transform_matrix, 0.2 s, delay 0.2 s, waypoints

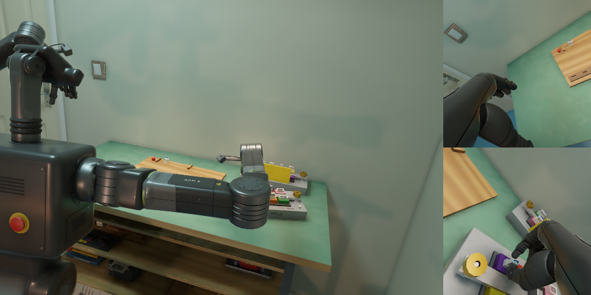R 485 -543 84, 17 -12 -98, 98 9 16, 5, tips 15 32 124, 16 61 126, 7 44 65, -10 42 59, -22 41 53. L 386 124 361, 0 0 -100, -100 0 0, 96, tips 15 12 123, 21 -106 124, 4 -106 125, -13 -107 122, -28 -104 102. Base. Camera -558 -544 598, 93 10 -34, 14 -99 9
right matrix: -0.070 0.983 0.169 0.485 0.989 0.091 -0.120 -0.543 -0.133 0.159 -0.978 0.084; gripper: 0.005; thumb: 0.015 0.032 0.124; index: 0.016 0.061 0.126; middle: 0.007 0.044 0.065; ring: -0.010 0.042 0.059; little: -0.022 0.041 0.053
left matrix: -0.001 -1.000 -0.004 0.386 -1.000 0.001 0.004 0.124 -0.004 0.004 -1.000 0.361; gripper: 0.096; thumb: 0.015 0.012 0.123; index: 0.021 -0.106 0.124; middle: 0.004 -0.106 0.125; ring: -0.013 -0.107 0.122; little: -0.028 -0.104 0.102
base: 0.000 0.000 0.000

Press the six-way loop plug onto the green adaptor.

right matrix: -0.070 0.983 0.167 0.485 0.989 0.090 -0.114 -0.543 -0.127 0.158 -0.979 0.094; gripper: 0.006; index: 0.015 0.062 0.126; middle: 0.006 0.044 0.070; ring: -0.010 0.041 0.064; little: -0.022 0.040 0.058
left matrix: 0.001 -1.000 -0.002 0.386 -1.000 -0.001 0.000 0.123 0.000 0.002 -1.000 0.361
